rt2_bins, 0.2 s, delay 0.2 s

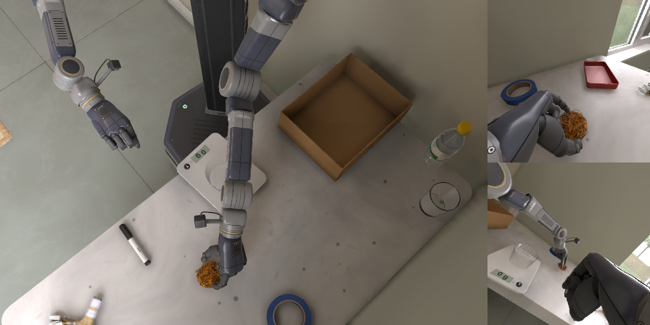R 394 -142 161, 33 41 -85, 53 66 53, 0, tips 21 44 80, 18 47 124, 6 43 74, -10 40 66, -22 39 59. L 674 94 48, 32 -47 -82, -83 -55 0, 39, tips 15 -10 125, 15 -82 126, 6 -44 65, -9 -41 58, -21 -40 53. Camera 806 195 1188, -36 -5 -93, -14 99 0

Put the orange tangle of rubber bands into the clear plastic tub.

0 128 128 128 128 128 128 255 128 128 128 128 128 128 128 128 128 128 128 128 128 128 128 112 128 157 131 129 123 193 128 126 128 128 131 127 128 127 127 128 128 128 128 128 128
